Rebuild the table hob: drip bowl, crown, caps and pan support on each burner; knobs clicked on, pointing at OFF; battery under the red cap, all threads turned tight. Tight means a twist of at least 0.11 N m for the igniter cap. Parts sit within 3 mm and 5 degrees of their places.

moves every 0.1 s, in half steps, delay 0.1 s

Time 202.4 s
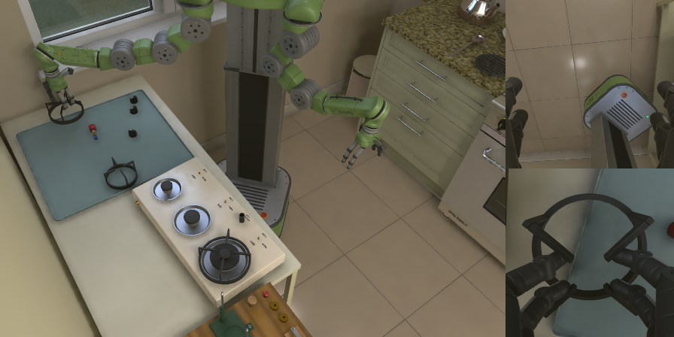C548 R302835638500600500579500439040t518472645i518528646m482529646r482471646e380773640 L616833561500600500411500454126t518574647i518426647m482426647r482574647e560793608

Ri497451472m497451472r497549472
Ri497451472m497451472r497549472
R514490490i497451472m497451472r497549472
R539478464500502500500i497451472m497451472r497549472
R561466442i497451472m497451472r497549472
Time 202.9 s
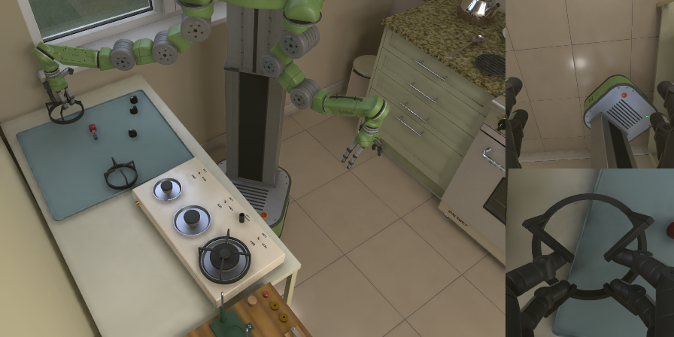C548 R303835638500600500579500439040t518472645i518528646m482529646r482471646e380774640 L616832562500600500411501454126t518574647i518426647m482426647r482574647e560793608

R574460430500502500500i497451472m497451472r497550472
R579462425500504500500i497451472m497451472r497549472
R581468423i496451472m496451471r496549472
R584476422500504498500i496451472m496451471r496549472
R584482420498504498500i496451472m496451471r496550472
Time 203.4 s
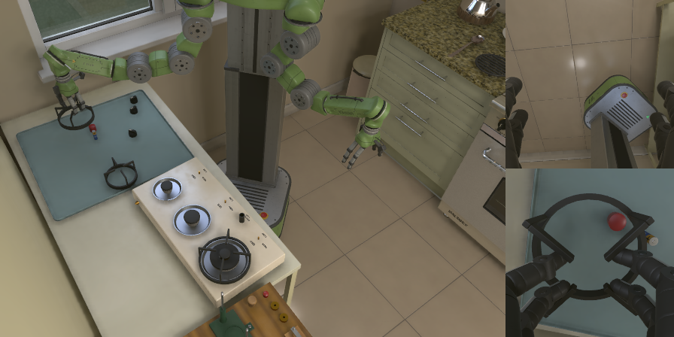C548 R321827620499600500577501436040t518472645i518528646m482529646r482471646e396783632 L616833561500600500411501454126t518574647i518426647m482426647r482574647e560793608

R584484420498504498500i496451472m496451472r496550472
R584484420500504498500i496451472m496451472r496550472
R584484420500504498500i496451472m496451472r496549472
R584484420498504498500i496451472m496451472r496550472
R584484420498504498500i496451472m496451472r496550472
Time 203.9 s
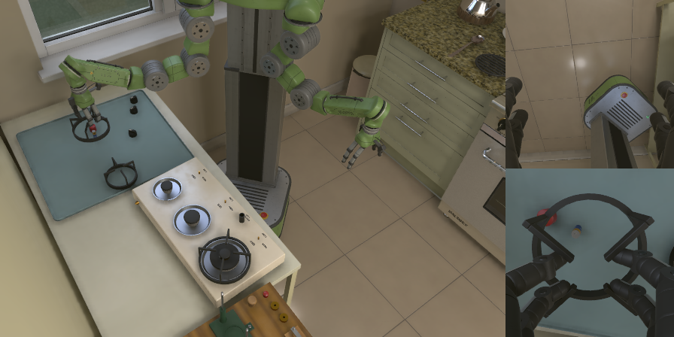C548 R343823598499600500575501434040t518472645i518528646m482529646r482471646e411787625 L616833561501600500411501454126t518574647i518426647m482426647r482574647e560793608

R584486420500504498500i496451472m496451472r496550472
R584486422500504498500i496451472m496451472r496550472
R584486422498504498500i496451472m496451472r496550472
R584484420498504498500i496451472m496451472r496550472
R584484420498504500500i496451472m496451472r496550472
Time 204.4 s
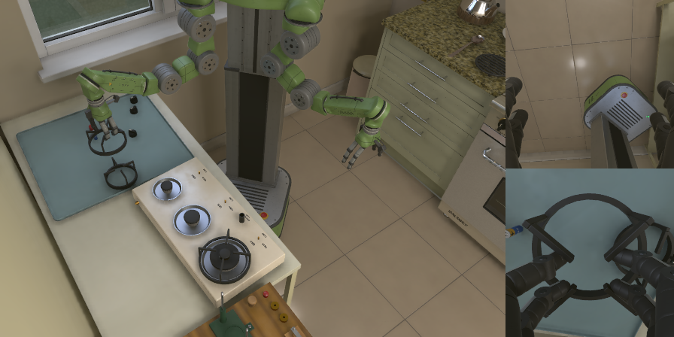C548 R364820577500600500572500431040t518472645i518528646m482529646r482471646e423786619 L616833561500600500411501454126t518574647i518426647m482426647r482574647e560793608

R584486422500504500500i496451472m496451472r496550472
R582486421500506498500i496451472m496451472r496550472
R581484423498506498500i496451472m496451472r496550472
R582484421i496451472m496451471r496550472
R581484423498504500500i496451472m496451471r496549472
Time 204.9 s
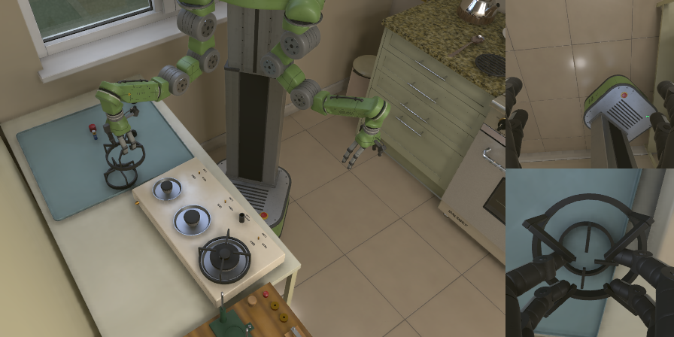C548 R386817555500600500568501427040t518472645i518528646m482529646r482471646e430782612 L617833561500600500411500454126t518574647i518426647m482426647r482574647e560793608

R581486423i496451472m496451472r496550472
R581488423498504500500i496451472m496451472r496550472
R582490421498504500500i496451472m496451472r496550472
R582494421498504498500i496451472m496451471r496550472
R581496423498504498500i495451472m495451471r495550472
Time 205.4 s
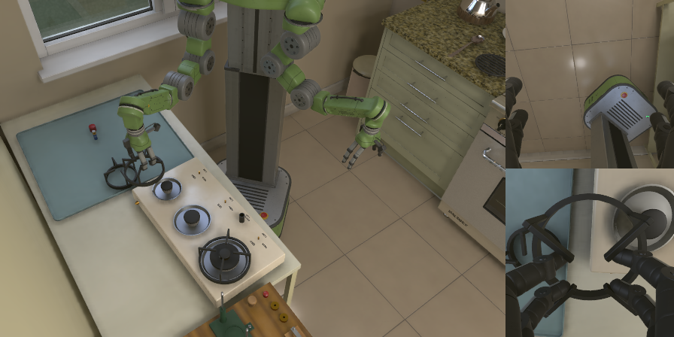C548 R408815534499600500566501425040t518472645i518528646m482529646r482471646e436780600 L617833561500600500411500454126t518574647i518426647m482426647r482574647e560793608

R581496423498504500500i495451472m495451472r495550472
R581494423498504500500i495451472m495451472r495550472
R579494423498504500500i495451472m495451472r495550472
R580496421498504500500i495451472m495451472r495550472
R582496421i495451472m495451472r495550472
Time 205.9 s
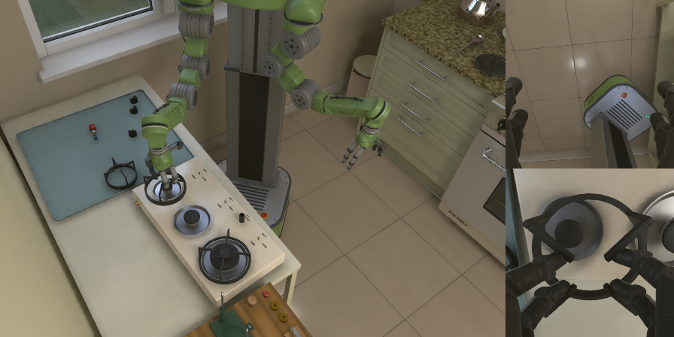C548 R430814513500600501563501422040t518472645i518528646m482529646r482471646e443779584 L617833561500600500411500454126t518574647i518426647m482426647r482574647e560793608

R579494423496504499500i495451472m495451472r495550472
R574496428i495451472m495451472r495549472
R565504437496502499500i495451472m495451472r495550472
R547508454498502500500i495451472m495451472r495550472
R522504478i495451472m495451472r495550472
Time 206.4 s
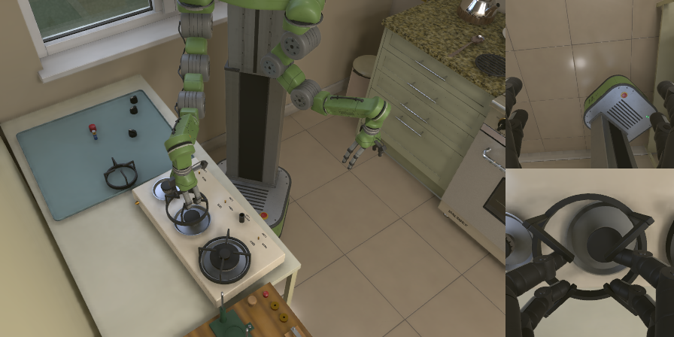C548 R451815493500600501560501420040t518472645i518528646m482529646r482471646e452773567 L617833561500600500411500454126t518574647i518426647m482426647r482574647e560793608

Ri495451472m495451472r495550472
Ri495451472m495451472r495550472e498470510
Ri495451472m495451472r495550472e498466510
R497496504498500500500i495451472m495451472r495550472
Ri495451472m495451472r495550472
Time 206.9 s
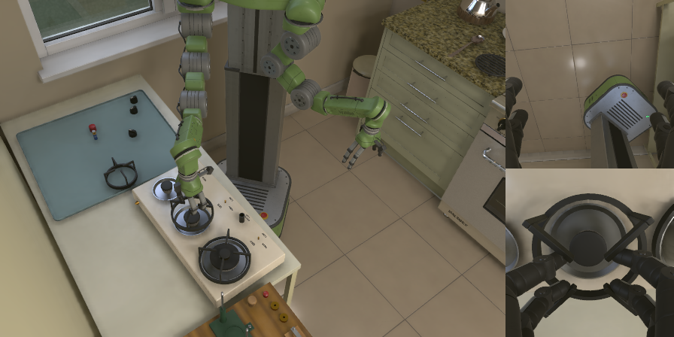C548 R454816489500600500560500420040t518472645i518528646m482529646r482471646e454770565 L617833561500600500411500454126t518574647i518426647m482426647r482574647e560793608

R495510503i495451472m495451472r495550472
R493526503i495451472m495451472r495550472
R493534503i495451472m495451472r495550472
R495528503i495451472m495451472r495550472
R499520504i495451472m495451472r495550472
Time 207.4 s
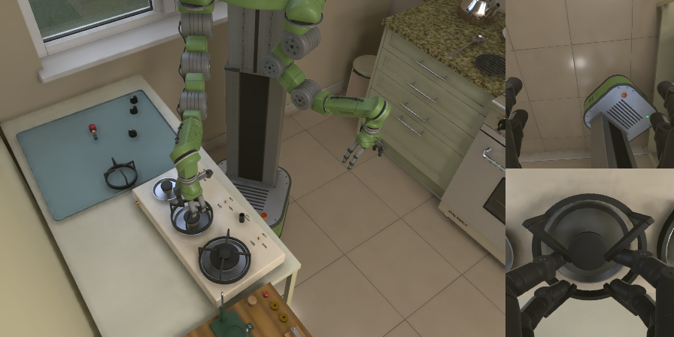C548 R453822489500600500560500420040t518472645i518528646m482529646r482471646e453773566 L617833561500600500411500454126t518574647i518426647m482426647r482574647e560793608

R501514504i495451472m495451472r495550472
R499512504i494451472m495451472r494550472
R499514504i494451472m494451472r494550472
R499510504i494451472m494451472r494550472
Ri494451472m494451472r494550472
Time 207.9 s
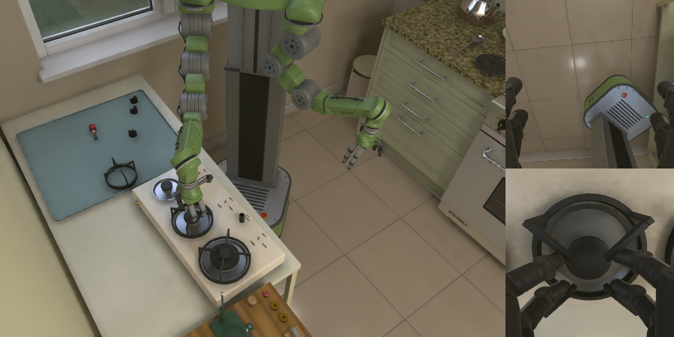C548 R453827489500600500560500420040t518472645i518528646m482529646r482471646e453775566 L617833561500600500411500454126t518574647i518426647m482426647r482574647e560793608

Ri494451472m494451472r494550472
Ri494451472m494451472r494550472
Ri494451472m494451472r494550472
Ri494451472m494451472r494550472
R497496504i494451472m494451472r494550472
R495498505i494451472m494451472r494550472
Ri494451472m494451472r494550472
Ri494451472m494451472r494550472
R497496504i494451472m494451472r494550472
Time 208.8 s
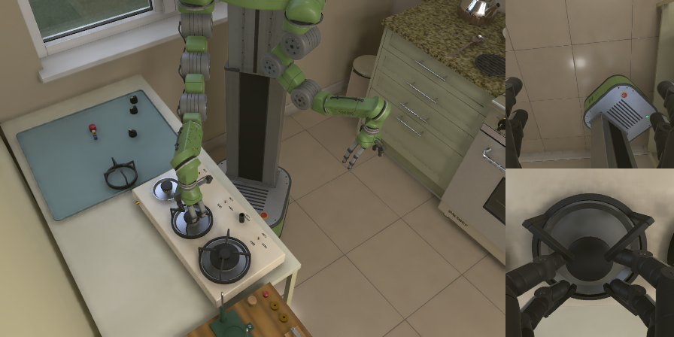C548 R453828489500600499560500420040t518472645i518528646m482529646r482471646e453775567 L617833561500600500411500454126t518574647i518426647m482426647r482574647e560793608

Ri494451472m494451472r494550472
R497500504t502527489i495460481m495460481r495540481
Rt501509497i498485496m498485496r498515496
Rt500499500i500500501m500500501r500500501
Rt500499500i500501500m500501500r500499500
R499500504t500499500i500501500m500501500r500499500
Rt500499500i500501500m500501500r500499500
Rt501495500i500505500m500505500r500495500
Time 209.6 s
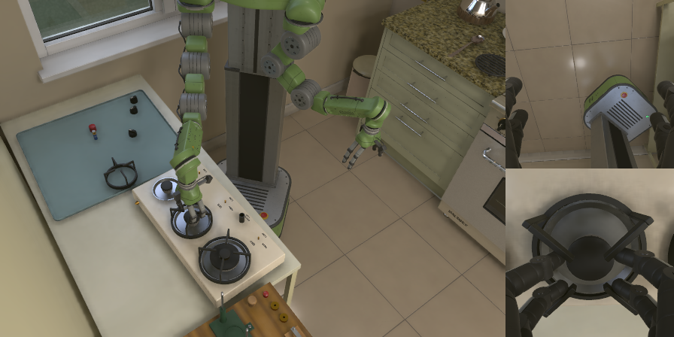C548 R453828489500600499560500420046t517469645i518531646m482532646r482468646e453775567 L617833561500600500411500454126t518574647i518426647m482426647r482574647e560793608

Rt501488501i500512500m500512500r500489500
Rt501487501i500513500m500513500r500488500
Rt501493501i500507500m500507500r500493500
Rt500499500i500501500m500501500r500499500
Rt500502500
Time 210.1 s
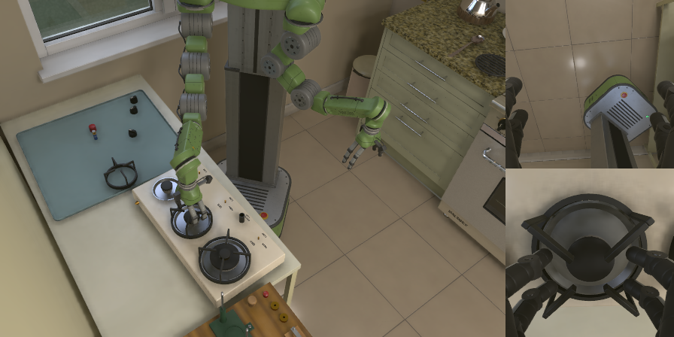C548 R453828489500600500560500420069t518457647i518543646m482543647r482458646e453775567 L617833561500600500411500454126t518574647i518426647m482426647r482574647e560793608

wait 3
R497470506
R490444510500498500500
R464446532500492500500
R435468557500484500500
R418486570500480500500
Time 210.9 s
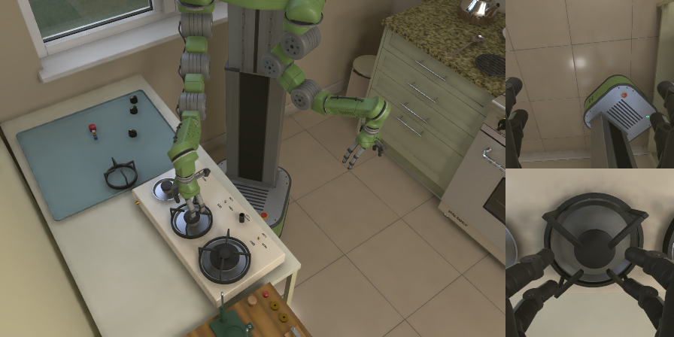C548 R450820492500600499562500421068t518458647i518542646m482542647r482458646e451775568 L617833561500600500411500454126t518574647i518426647m482426647r482574647e560793608

R413494574502478500500
R413500574504478501500
R413504574502476500500
R413512574502474500500
R414518572502474500500
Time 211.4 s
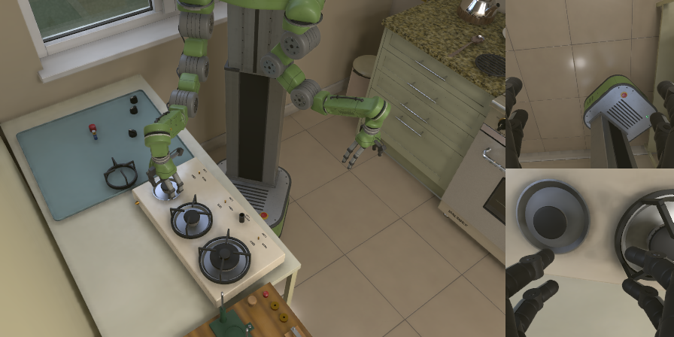C548 R428819510500600499576499435068t518458647i518542646m482542647r482458646e442784582 L617833561500600500411500454126t518574647i518426647m482426647r482574647e560793608

R416522572502474500500
R416524572502474500500
R416526572502474500500
R416526570502476502500
R418524570502476502500
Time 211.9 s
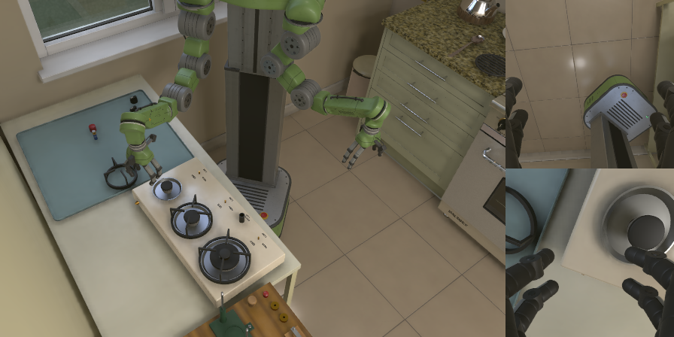C548 R405824529500600499590499456068t518458647i518542646m482542647r482458646e434789596 L617833561500600500411500454126t518574647i518426647m482426647r482574647e560793608

R418522570502476500500
R418524570502478500500
R418524568500478500500
R428522562500482502500
R442516550500486502500
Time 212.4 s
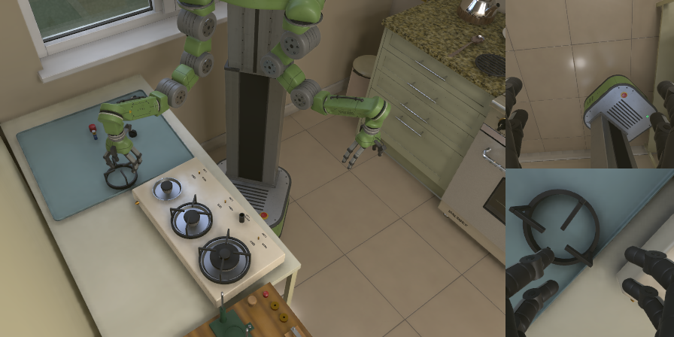C548 R383831547501600500597499476068t518458647i518542646m482542647r482458646e427792606 L617833561500600500411500454126t518574647i518426647m482426647r482574647e560793608

R466508530
hold
hold
hold
hold
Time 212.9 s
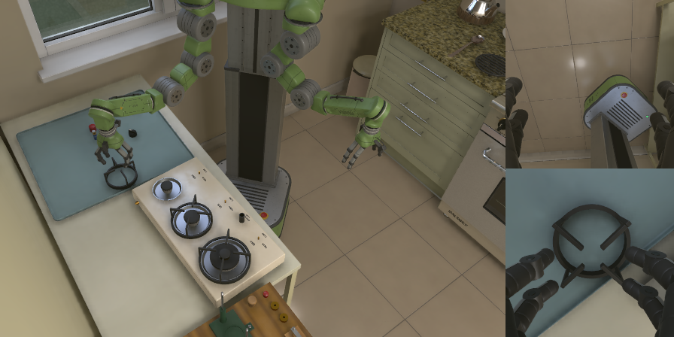C548 R375833554500600499598500482068t518458647i518542646m482542647r482458646e424793609 L617833561500600500411500454126t518574647i518426647m482426647r482574647e560793608

hold
R502500500
hold
hold
hold
R502524500
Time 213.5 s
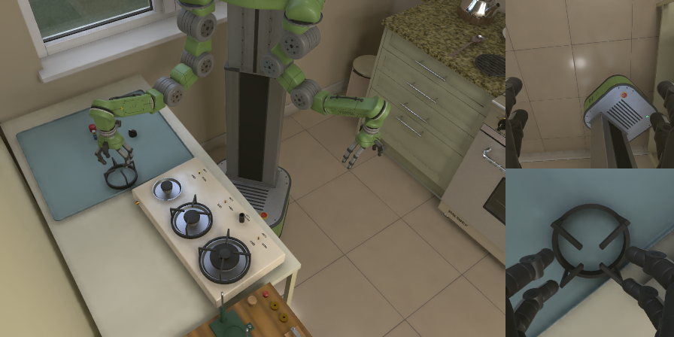C548 R375834553500600500598500482068t518458647i518542646m482542647r482458646e424793609 L617833561500600500411500454126t518574647i518426647m482426647r482574647e560793608

R502546500
R502548500
R500536502
R502520502
R502506502500500500500
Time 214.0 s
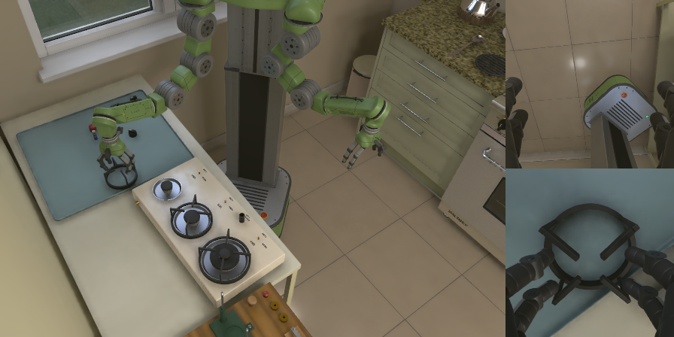C548 R376843553500600500598500482068t518458647i518542646m482542647r482458646e425798610 L617833561500600500411500454126t518574647i518426647m482426647r482574647e560793608

hold
hold
Rt500503500i500497500m500497500r500503500
Rt500508500i500491500m500492500r500508500
Rt500512500i500488500m500488500r500512500
Rt500512500i500488500m500488500r500512500
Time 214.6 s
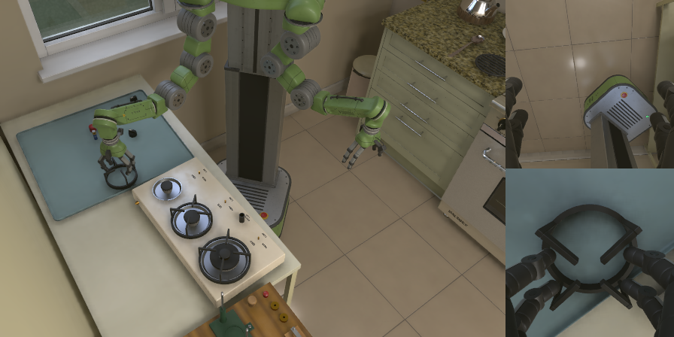C548 R376844553500600500598500482062t518461647i518539646m482540647r482461646e425798610 L617833561500600500411500454126t518574647i518426647m482426647r482574647e560793608

Rt500512500i500488500m500488500r500512500
Rt500506498i500491498m500491498r500509498
Rt500521492i500469489m500469489r500530489
Rt500534484i500452475m500452475r500547475
Rt501537481i500449470m500448470r500551470
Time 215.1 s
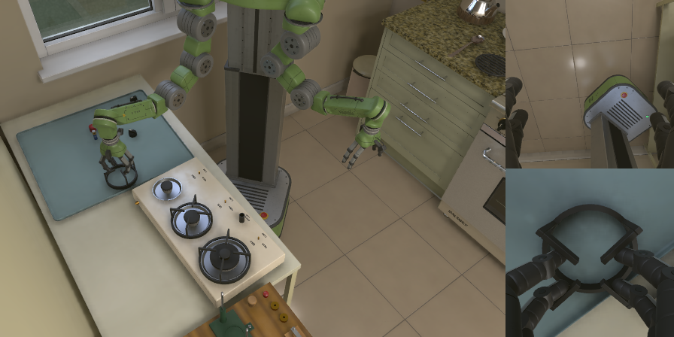C548 R376844553500600500598500482043t518471646i518530646m482531647r482470646e425798610 L617833561500600500411500454126t518574647i518426647m482426647r482574647e560793608

Rt501536482i500450471m500449471r500550472
Rt502535483i500450472
Rm500450472
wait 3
R500496502
R500494502
hold
hold
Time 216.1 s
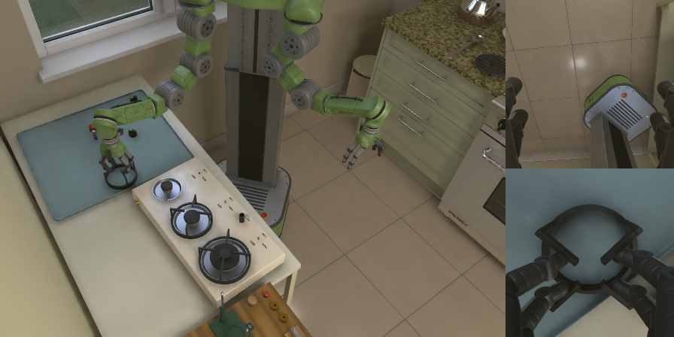C548 R376844553500600500598500482039t517473645i518529646m482529646r482472645e425798610 L617833561500600500411500454126t518574647i518426647m482426647r482574647e560793608

hold
R502480502
R504460501
R516440493500504500500
R529426485500510500500
R545422476500520500500
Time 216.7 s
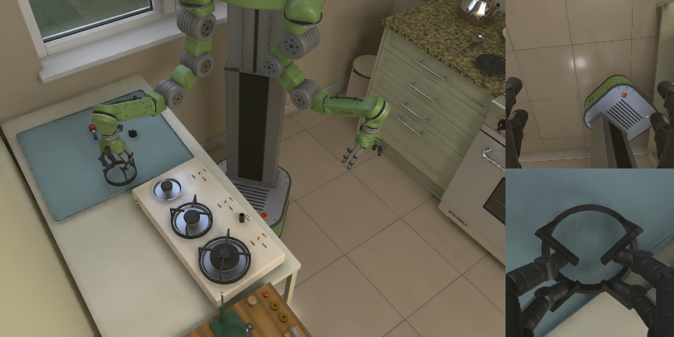C548 R377837553500600500598500481039t517473645i518529646m482529646r482472645e425795609 L616833561500600500411500454126t518574647i518426647m482426647r482574647e560793608

R561428468500528500500
R570440462500532500500
R575450459500534498500
R575456459500536498500
R575460459500536498500
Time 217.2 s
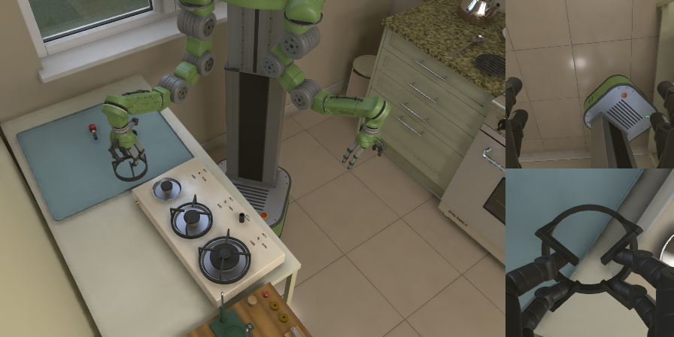C548 R393820544500600500590500457039t517473645i518529646m482529646r482472645e431786605 L617833561500600500411500454126t518574647i518426647m482426647r482574647e560793608

R579472458500534498500t502534484i499450472m499450472r499549473
R581482456498534500500i499450472m499450472r499549473
R586490455498534500500i499450472m499449472r499549473
R586496455498532500500i499450472m499450472r499549473
R575506459500528498500i499450472m499450472r499549473
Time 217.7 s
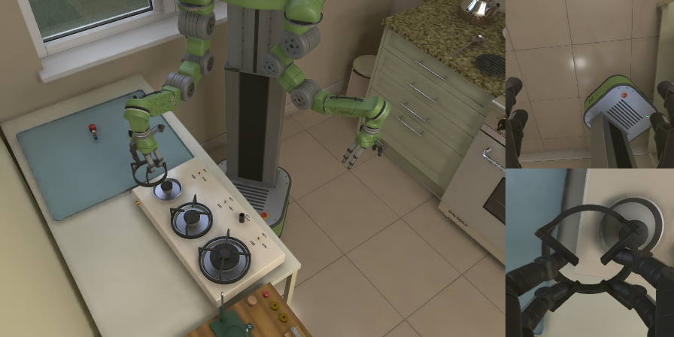C548 R414814532500600500572500431039t517473645i518529646m482529646r482472645e438780599 L617833561500600500411500454126t518574647i518426647m482426647r482574647e560793608

R559510468500522498500i499450472m499450472r499549473
R533508484i498450472m498450472r498549473
Ri498450472m498450472r498549473
R499498504498500500500i498450472m498450472r498549473
Ri498450472m498450472r498549473
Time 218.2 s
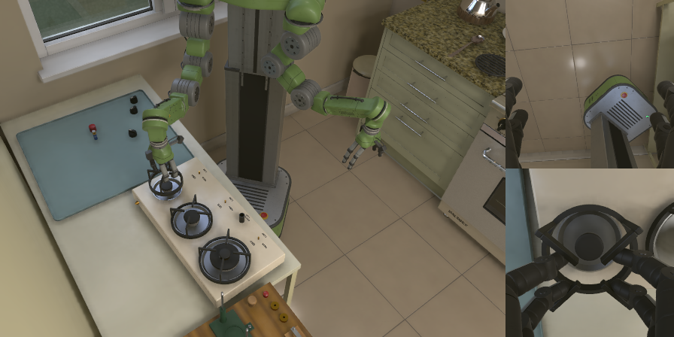C548 R427816524500600500560500420039t517473645i518529646m482529646r482472645e443781594 L617833561500600500411500454126t518574647i518426647m482426647r482574647e560793608

Ri498450472m498450472r498549473
R500496502i498450472m498450472r498549473
Ri498450472m498450472r498549473
R500506502i498450472m498450472r498549473
R500524502i498450472m498450472r498549473e499514504
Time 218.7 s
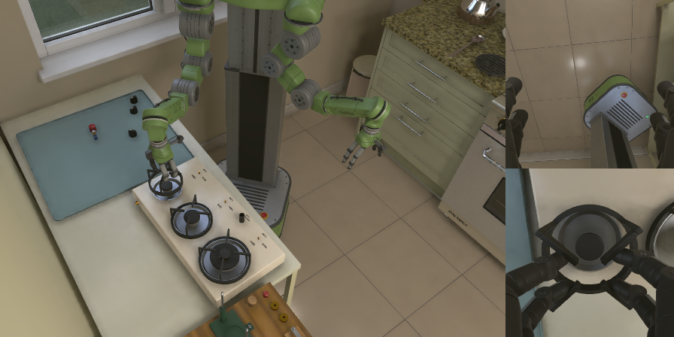C548 R427816524500600500560500420039t517473645i518529646m482529646r482472645e442782595 L617833561500600500411500454126t518574647i518426647m482426647r482574647e560793608

R500534502i498450472m498450472r498549473e501518506
R500532502i498450471m498450472r498549473e501516506
R500522502i498450471m498450471r498549472
R500514502i498450471m498450471r498549472
R500514502i498450471m498450471r498549472
